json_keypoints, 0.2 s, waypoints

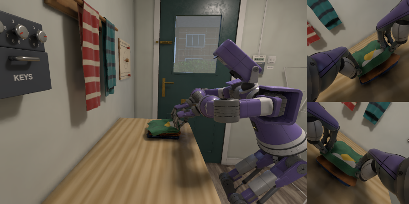R 505 -124 82, 24 9 -97, 96 15 25, 0, tips 13 43 122, 22 57 125, 5 59 126, -12 52 122. L 500 7 83, 24 -13 -96, -96 11 -26, 0, tips 17 -42 123, 16 -58 126, 4 -55 124, -13 -50 122. Base. Camera 610 982 449, 6 -98 -21, -100 -6 2
{"right": {"points": [476.6, -135.0, 198.4, 495.7, -125.8, 79.8, 515.2, -122.7, 84.9], "thumb": [13.1, 42.6, 122.2], "index": [22.4, 56.5, 125.4], "middle": [4.8, 59.5, 125.6], "ring": [-12.2, 51.9, 121.8]}, "left": {"points": [471.4, 22.5, 198.0, 490.8, 7.6, 80.1, 510.1, 5.5, 85.2], "thumb": [17.3, -42.4, 123.0], "index": [16.0, -57.7, 126.1], "middle": [4.1, -55.1, 124.4], "ring": [-12.6, -50.0, 122.0]}, "base": [0.0, 0.0, 0.000]}

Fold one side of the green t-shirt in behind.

{"right": {"points": [486.4, -135.9, 214.9, 506.9, -126.0, 96.7, 526.0, -123.1, 101.9], "thumb": [18.7, 65.4, 111.3], "index": [20.4, 41.7, 118.6], "middle": [4.3, 50.1, 120.9], "ring": [-12.2, 53.4, 121.7]}, "left": {"points": [481.1, 22.7, 214.0, 501.7, 7.8, 96.3, 520.8, 5.6, 101.6], "thumb": [18.7, -66.2, 111.7], "index": [19.6, -37.6, 117.8], "middle": [4.6, -47.9, 120.8]}, "base": [-0.6, 0.1, 0.000]}
